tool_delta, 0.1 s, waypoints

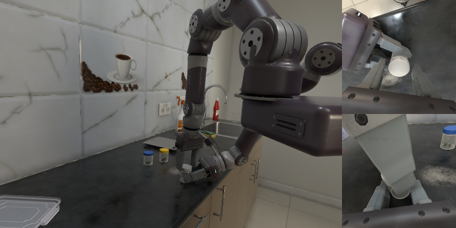R 74 367 781, -92 36 -14, -15 0 99, 41. L 75 321 778, -5 99 11, -85 2 -53, 57. Camera 387, 1 16 99, 100 -5 0

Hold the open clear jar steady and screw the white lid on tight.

R500500500500499500490 L498499499499505483500
